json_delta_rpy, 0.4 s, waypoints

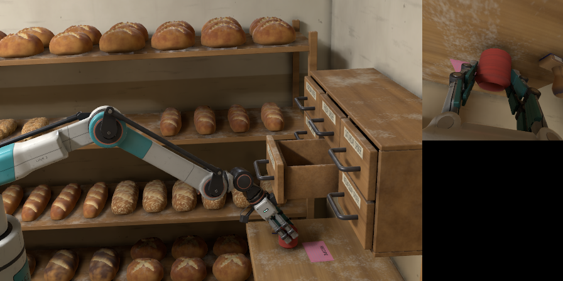R 975 203 63, 61 3 -79, -4 100 0, 63. Camera 728 -1411 958, 0 95 -33, 100 -2 -5

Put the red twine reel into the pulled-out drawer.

{"arm": {"position": {"x": -23.1, "y": -1.0, "z": 11.1}, "rotation": {"roll": 0.2, "pitch": -0.3, "yaw": -0.4}, "grip": 0.44}}
